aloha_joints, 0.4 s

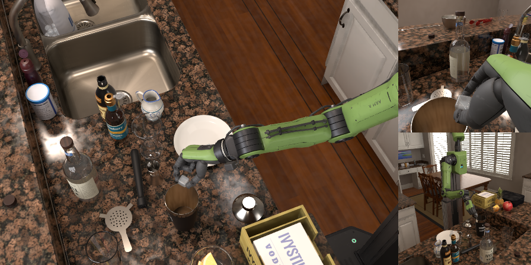R joints 15 20 95 -60 66, 628 -315 1115, 49 24 -83, 60 -79 12, 9, tips 15 30 124, 16 64 125, 6 45 63, -10 42 56. Torso joints 945. Camera 788 259 2318, -18 -50 -85, -93 36 -1
[0.267, 0.351, 1.651, -1.041, 1.151, 0.09, 0.015, 0.030, 0.124, 0.016, 0.064, 0.125, 0.006, 0.045, 0.063, -0.010, 0.042, 0.056, 0.945]

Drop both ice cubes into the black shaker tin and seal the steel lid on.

[0.314, 0.275, 1.593, -1.006, 1.056, 0.00, 0.017, 0.043, 0.120, 0.017, 0.051, 0.121, 0.006, 0.045, 0.063, -0.010, 0.042, 0.056, 0.945]
